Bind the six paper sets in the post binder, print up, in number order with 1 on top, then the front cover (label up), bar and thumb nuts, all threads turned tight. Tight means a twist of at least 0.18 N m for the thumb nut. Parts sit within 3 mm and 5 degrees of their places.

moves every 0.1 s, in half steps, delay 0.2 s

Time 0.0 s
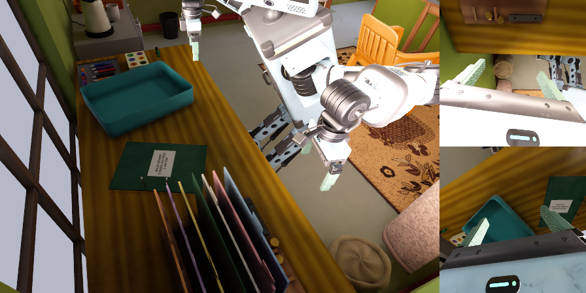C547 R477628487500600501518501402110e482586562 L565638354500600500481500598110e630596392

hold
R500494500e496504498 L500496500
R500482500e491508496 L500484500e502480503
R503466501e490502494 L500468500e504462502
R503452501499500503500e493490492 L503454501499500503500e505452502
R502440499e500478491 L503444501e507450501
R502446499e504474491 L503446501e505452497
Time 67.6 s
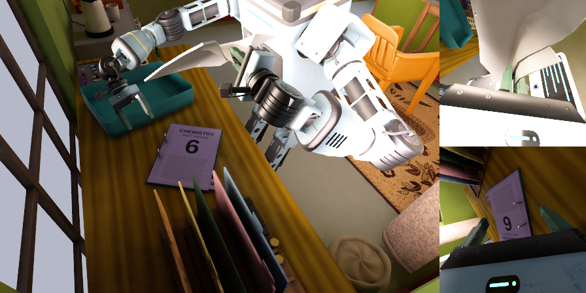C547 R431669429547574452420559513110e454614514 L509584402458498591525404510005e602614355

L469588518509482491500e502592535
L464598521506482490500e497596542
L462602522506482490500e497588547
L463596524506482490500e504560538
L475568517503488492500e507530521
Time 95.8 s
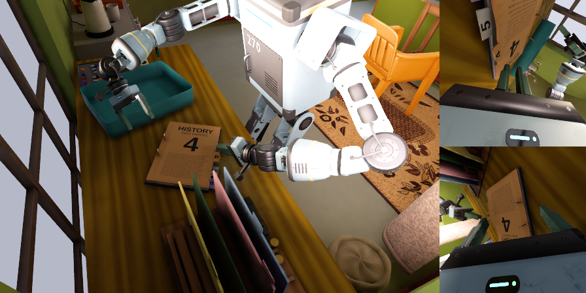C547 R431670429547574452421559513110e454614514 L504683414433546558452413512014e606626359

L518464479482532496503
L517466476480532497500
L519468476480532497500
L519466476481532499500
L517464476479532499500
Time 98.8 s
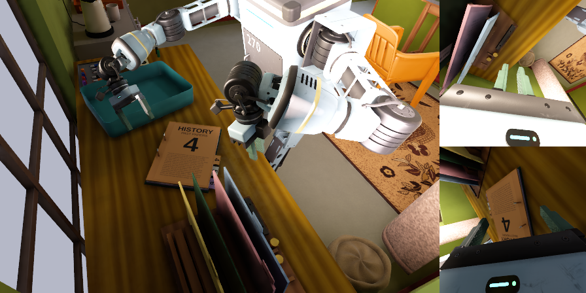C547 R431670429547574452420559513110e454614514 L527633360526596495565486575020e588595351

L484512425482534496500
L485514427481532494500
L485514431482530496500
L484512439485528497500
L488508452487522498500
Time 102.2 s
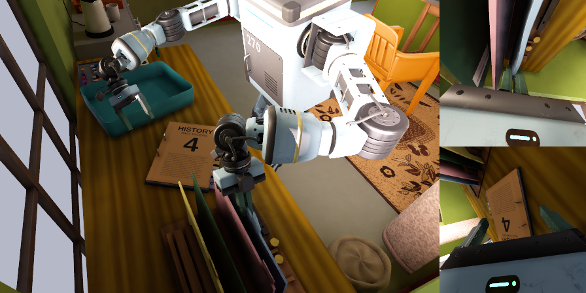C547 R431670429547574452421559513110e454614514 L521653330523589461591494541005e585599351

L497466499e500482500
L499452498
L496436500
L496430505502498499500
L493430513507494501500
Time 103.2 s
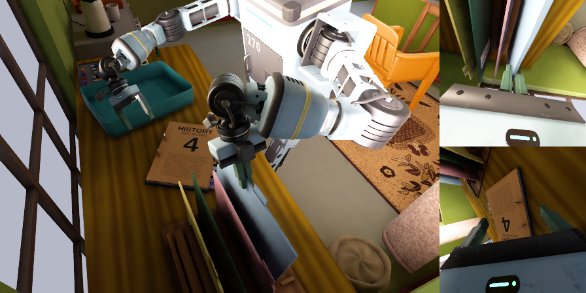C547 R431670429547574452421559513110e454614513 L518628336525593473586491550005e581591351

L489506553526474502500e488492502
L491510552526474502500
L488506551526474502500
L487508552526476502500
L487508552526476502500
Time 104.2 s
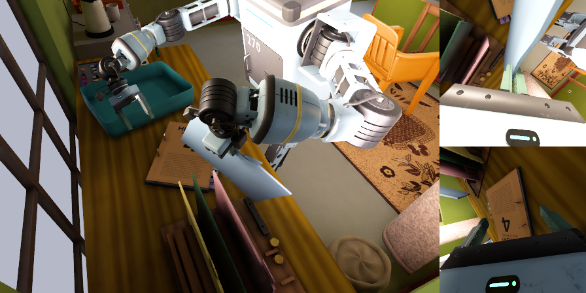C547 R431670429547574452421559513110e454614514 L512631364519593533557462573005e577591351

L486504550526476502500
L486504550526474502500
L486504550526474502500e520508499
L486504550528476501500e520508499
L485502549528476501500e522510500
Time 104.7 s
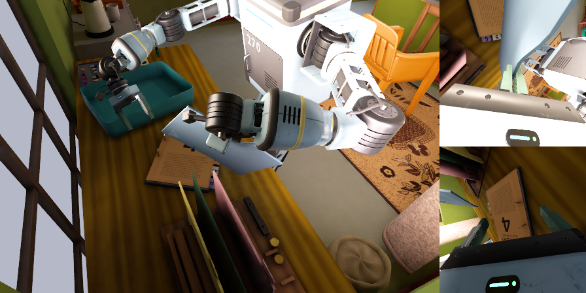C547 R431670429547574452421559513110e454614514 L507633378505582557540446574005e580595351

L484502547526474502500
L484502547527474504500
L485504549527476504500
L484502547526476502500
L483500545526476502500
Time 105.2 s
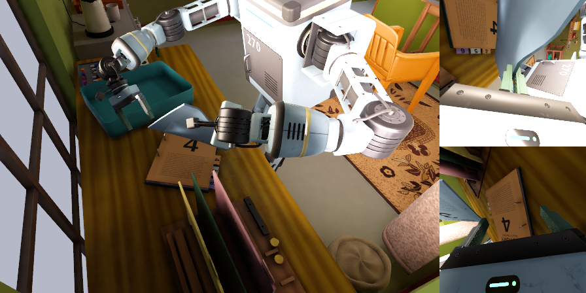C547 R431670429547574452420559513110e454614514 L503633390488567574526431567005e586598351

L483502545528476501500
L483504545529476503500
L483508541526474502500
L483510536526474502500
L481516533526474502500
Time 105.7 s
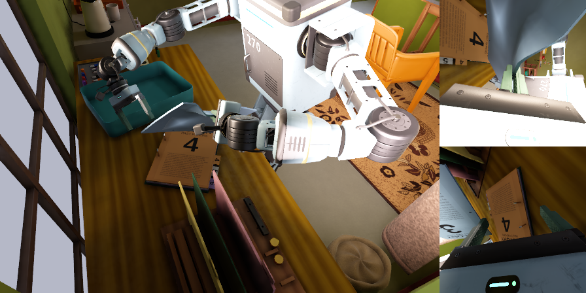C547 R431670429547574452421559513110e454614514 L498634404466544583513415551005e592602352

L480522526526474502500
L477526521525474500500
L476528519525474500500
L480526517521476501500
L482524514519478501500
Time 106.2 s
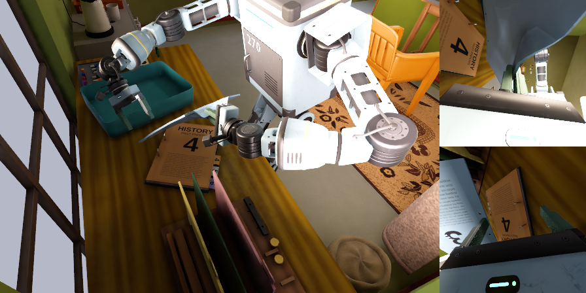C547 R431670429547574452421559513110e454614514 L493639411446526580505406533005e596607352

L482522514519480501500
L482524514521478501500
L481526515523476501500
L480530513521478501500
L477530512519480501500
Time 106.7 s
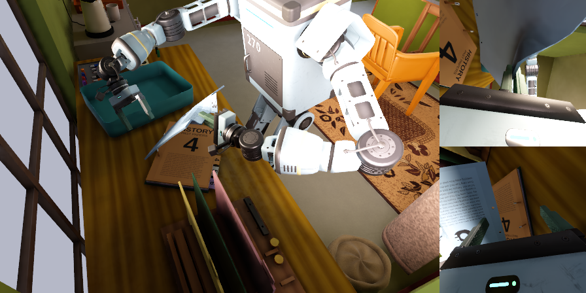C547 R431670429547574452421559513110e454614514 L486646415428509568500401514005e598622356

L476528510514484502500
L479526507511490499500e499558532
L484518504506494499500e497538524
L490512503503498501500e496522513
hold
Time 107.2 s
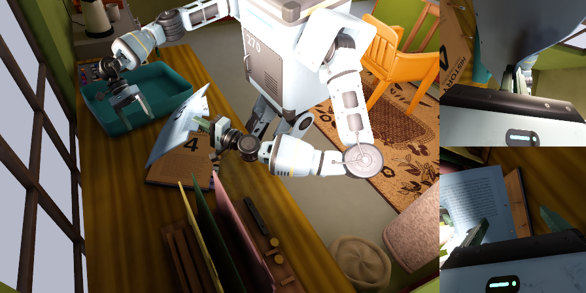C547 R431670429547574452421559513110e454614514 L481654418418501558499400500005e599641365

hold
hold
hold
hold
L498506501
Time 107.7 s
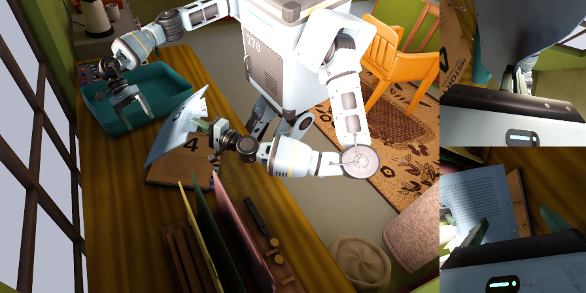C547 R431670429547574452420559513110e454614514 L480655418418500557500400500005e598644367

L498514501
L500524500e504526521
L499530498500498500500e508532528
L505532497e512530528
L510528497e516526526
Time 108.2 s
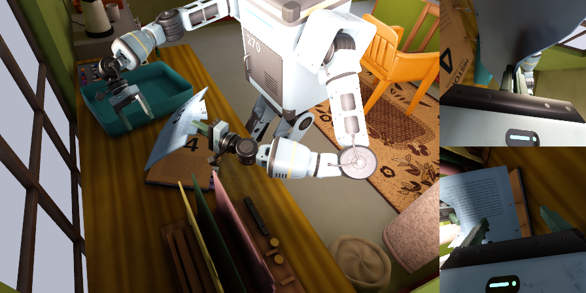C547 R431670429547574452421559513110e454614514 L480659419418500558500400500005e599646369

L517526498e520524526
L519522497e523520526
L519524497e524520528
L519524497e523520531
L519526497e523520531
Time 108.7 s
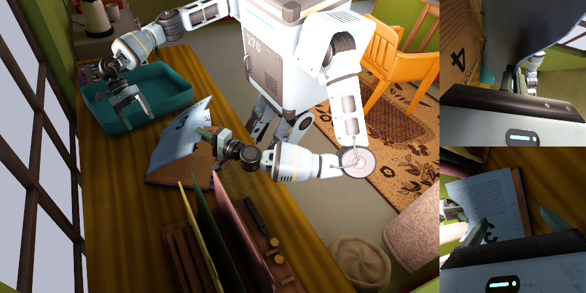C547 R431669429547574452420559513110e454614514 L483666418418500557500400500005e603653376

L519524497
L514520497
L508514498
L504506500
hold
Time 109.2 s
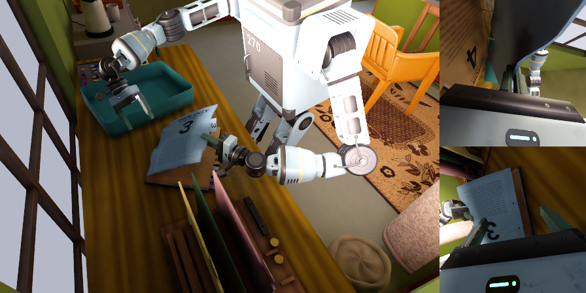C547 R431670429547574452421559513110e454614513 L488672417418500557500400500005e608657383

hold
hold
hold
L500502500
L502506499
L502510499
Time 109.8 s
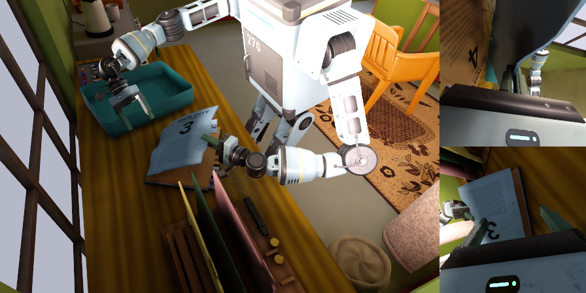C547 R431670429547574452421559513110e454614513 L488673417418500557500400500005e609657383

L502514499
L502516499499500498500
L503520501500498496500
L503526501499498489500
L504530500496500484500
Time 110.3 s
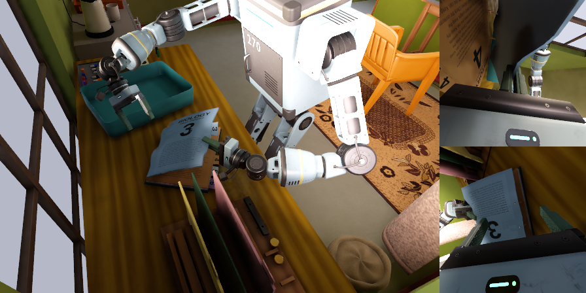C547 R431670429547574452420559513110e454614513 L489675417418500557500400500005e609659385

L506528499496502479500
L507530501496500475500
L505532502496500471500
L505532502497502468500
L505530502496502466500
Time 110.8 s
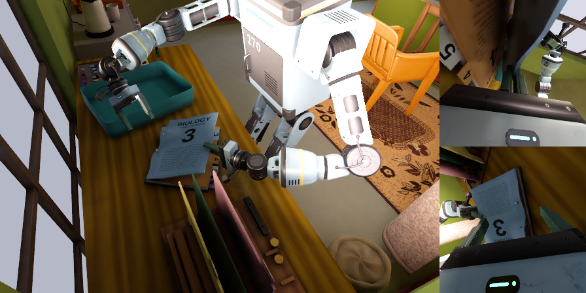C547 R431670429547574452420559513110e454614513 L490684417419517556481402503005e608653378

L507528501496502466500
L507522501497504472500
L505514502499502480500
L505508502
hold
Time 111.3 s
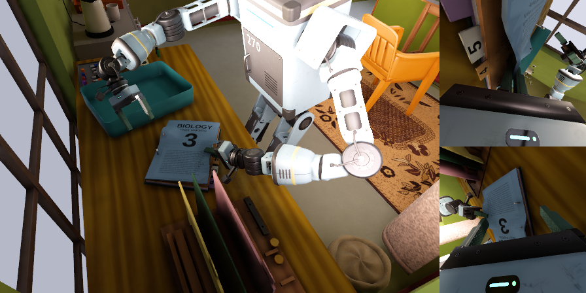C547 R431670429547574452421559513110e454614513 L491691417427541555454411506005e598638363

hold
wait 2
L500500500
hold
L497498499
L496498497
